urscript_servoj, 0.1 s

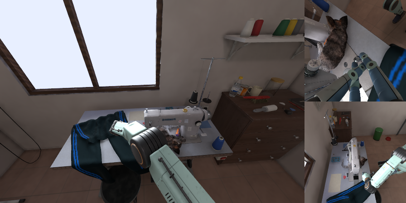R joints -34 65 54 -42 87 -47, 517 190 63, 0 -73 -68, -13 68 -72, 30, tips 0 26 137, 15 13 156, -20 10 157. Torso joints 249. Base. Camera 56 200 755, 81 -6 -59, -8 -100 0
servoj([-0.5891, 1.1378, 0.9435, -0.7314, 1.5210, -0.8257])
rq_move(202)
set_thumb([0.000, 0.026, 0.137])
set_index([0.015, 0.013, 0.156])
set_middle([-0.020, 0.010, 0.157])
set_torso([0.249])
set_base([0.000, 0.000, 0.0000])

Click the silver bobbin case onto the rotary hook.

servoj([-0.5893, 1.1435, 0.9342, -0.7315, 1.5253, -0.8286])
rq_move(206)
set_thumb([0.000, 0.027, 0.136])
set_index([0.013, 0.012, 0.155])
set_middle([-0.018, 0.010, 0.156])
set_base([0.033, 0.023, -0.0012])
